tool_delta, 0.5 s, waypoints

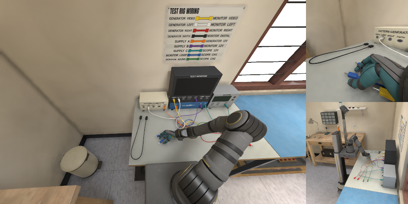R 65 706 321, -60 68 -42, -58 0 82, 16, tips 13 19 104, 13 59 105, 5 37 62. Base. Head -3 45. Camera 719, 0 71 71, 100 0 0

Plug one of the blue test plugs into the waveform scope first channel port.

R499500501501500499494t499504500i500495500m501500499 B500500500 E499500
